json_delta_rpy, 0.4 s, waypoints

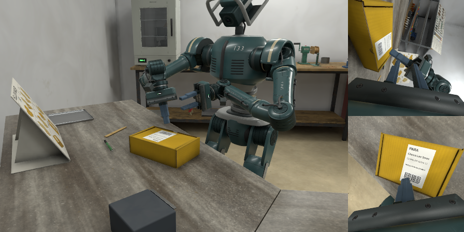R 504 -3 121, 7 34 -94, 57 -78 -24, 0. L 428 17 180, 96 -22 -17, 16 -3 99, 31. Base. Camera 1227 764 466, -67 -68 -30, -70 71 -1

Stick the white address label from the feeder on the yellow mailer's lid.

{"right": {"position": {"x": -7.9, "y": -52.4, "z": 56.4}, "rotation": {"roll": -0.5, "pitch": -0.2, "yaw": 0.0}}, "left": {"position": {"x": 11.1, "y": -0.1, "z": 19.8}, "rotation": {"roll": 0.1, "pitch": 0.0, "yaw": -0.1}, "grip": 0.50}, "base": {"forward": 0.2, "left": 0.0, "turn_left": 0.0}}
